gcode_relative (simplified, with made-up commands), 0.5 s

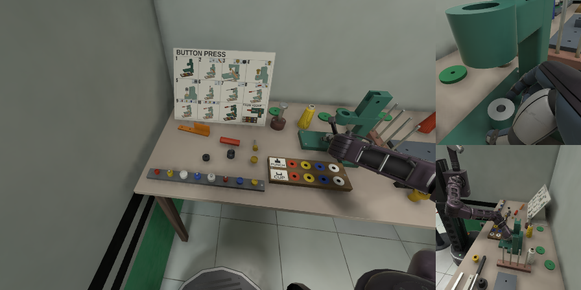R 525 -498 38, 71 -2 -70, -1 -100 2, 29, tips 13 11 105, 12 68 105, 5 36 59, -8 34 51, -18 33 47. Base. Camera 128 -14 512, 66 -9 -75, -14 -99 0

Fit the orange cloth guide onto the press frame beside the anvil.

G91 G1 X-10.1 Y0.7 Z3.4 A0.0 B0.0 C0.0 S28.7
M100 (middle) 0.0 0.2 1.3
M100 (ring) 0.0 0.7 1.4
M100 (little) 0.3 -0.9 2.6
